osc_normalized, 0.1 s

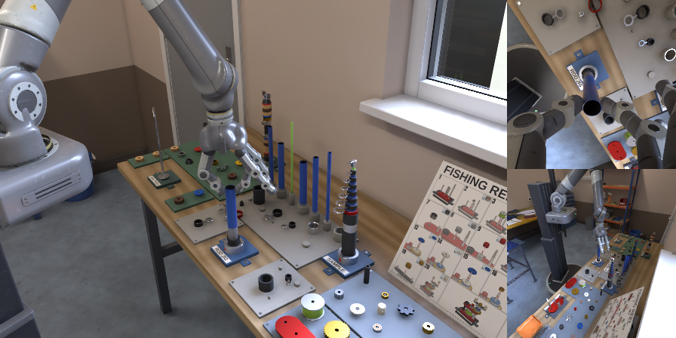R 463 -157 194, 3 -4 -100, 65 -75 5, 20, tips 0 -22 175, 30 94 176, 0 21 177, -30 103 173. Base. Camera -266 -850 763, 68 57 -46, 63 -78 -4

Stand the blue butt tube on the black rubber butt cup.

[0.001, 0.000, -0.008, 0.000, 0.000, 0.000, 0.93, 0.000, 0.000, 0.000, 0.000, 0.000, 0.000, 0.000, 0.000, 0.000, 0.000, 0.000, 0.000, 0.000, 0.000, 0.000]
